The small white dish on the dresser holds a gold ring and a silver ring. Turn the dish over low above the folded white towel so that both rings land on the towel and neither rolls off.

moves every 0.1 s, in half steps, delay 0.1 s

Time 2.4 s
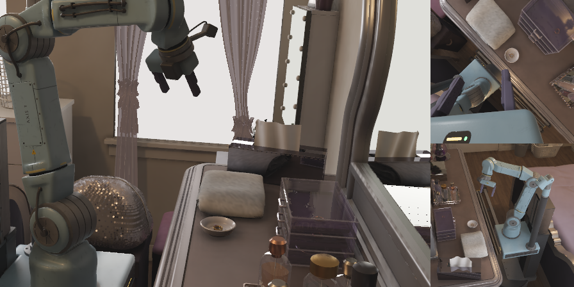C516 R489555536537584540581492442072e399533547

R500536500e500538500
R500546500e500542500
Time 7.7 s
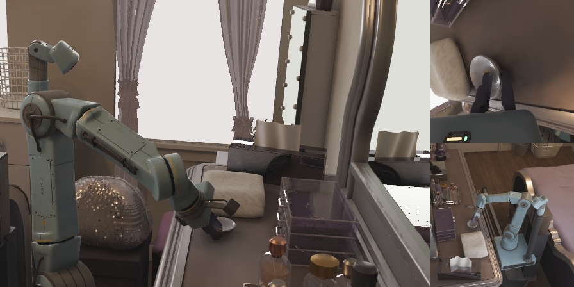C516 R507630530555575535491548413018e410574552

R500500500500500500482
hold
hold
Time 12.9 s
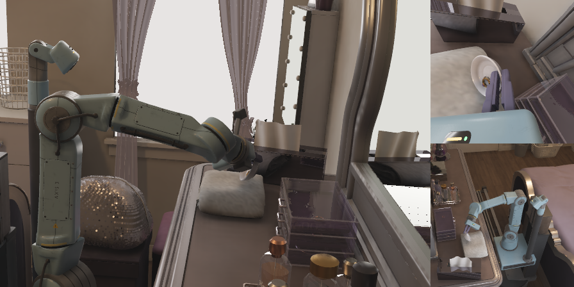C516 R529600582559539571576445466005e418573544

R482490526489488468500
R480490527487488468500
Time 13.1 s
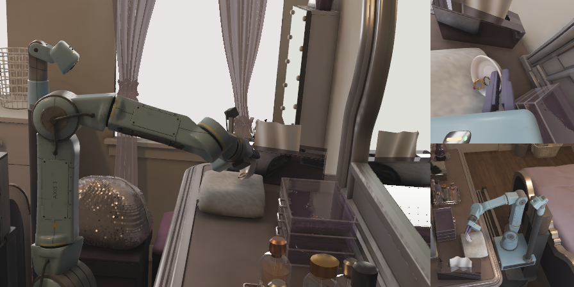C516 R528599585560535572571435473005e416573545

R482492526487488468500
R480492527487490468500
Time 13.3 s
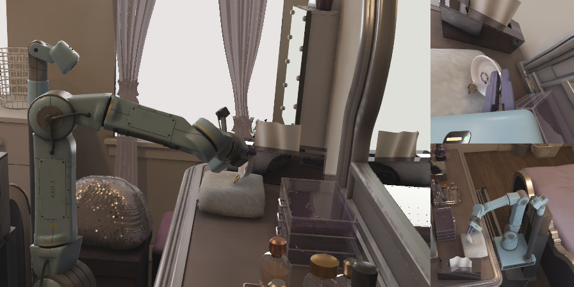C516 R526598587561532572565427477005e415573546

R480494527487490468500
R478496525487490466500e478504513
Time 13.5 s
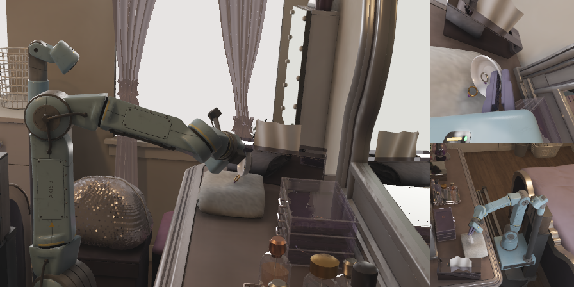C516 R524598590562528573556419484005e412573546

R478498523487492466500
R478498523487492468500
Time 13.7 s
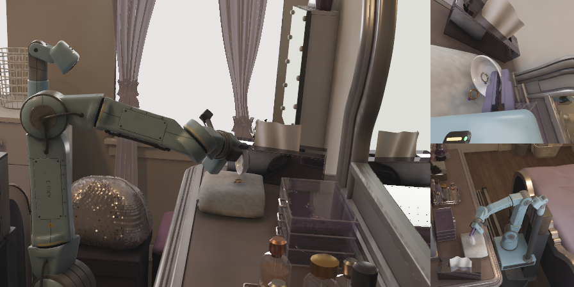C516 R522597592562524575546412490005e410573547

R476500525485492465500
R476502523483494463500
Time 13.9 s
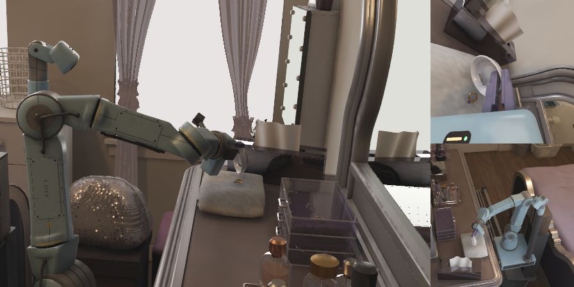C516 R519597595563520575534406496005e408574548

R474500522484494461500
R475498520482494459500
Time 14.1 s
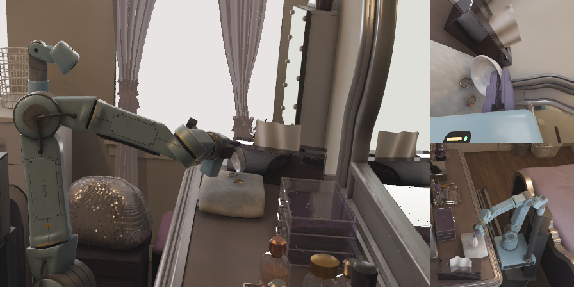C516 R517597598564515576521402502005e405574549

R475496518482496457500
R478492513485498463500
